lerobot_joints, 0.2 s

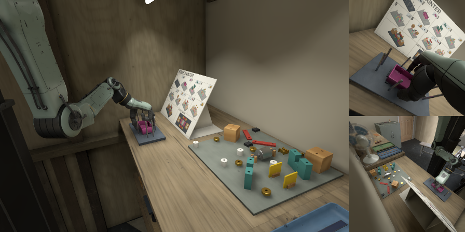R joints -77 2 97 -35 -79 62, 290 441 873, 6 2 -100, 96 28 6, 42, tips 20 14 149, 20 98 150, 8 53 80, -13 50 71. Torso joints 769. Base. Camera 383 -501 1277, 6 93 -37, 99 -9 -7
{"j1.pos": -77.5, "j2.pos": 1.6, "j3.pos": 97.5, "j4.pos": -35.3, "j5.pos": -78.8, "j6.pos": 61.7, "grip.pos": 36, "thumb_x.pos": 20.0, "thumb_y.pos": 14.4, "thumb_z.pos": 148.8, "index_x.pos": 19.8, "index_y.pos": 97.5, "index_z.pos": 150.2, "middle_x.pos": 8.2, "middle_y.pos": 53.4, "middle_z.pos": 79.6, "ring_x.pos": -13.3, "ring_y.pos": 49.9, "ring_z.pos": 71.2, "t1.pos": 769.2, "forward.pos": 0.0, "left.pos": 0.0, "turn_left.pos": 0.0}

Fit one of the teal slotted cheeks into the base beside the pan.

{"j1.pos": -77.5, "j2.pos": 1.6, "j3.pos": 98.2, "j4.pos": -35.2, "j5.pos": -79.5, "j6.pos": 61.3, "grip.pos": 37, "thumb_x.pos": 19.3, "thumb_y.pos": 14.2, "thumb_z.pos": 148.8, "index_x.pos": 19.3, "index_y.pos": 98.2, "index_z.pos": 150.2, "middle_x.pos": 8.2, "middle_y.pos": 53.4, "middle_z.pos": 86.6, "ring_x.pos": -13.2, "ring_y.pos": 48.9, "ring_z.pos": 78.2, "t1.pos": 769.2, "forward.pos": 0.0, "left.pos": 0.0, "turn_left.pos": 0.0}
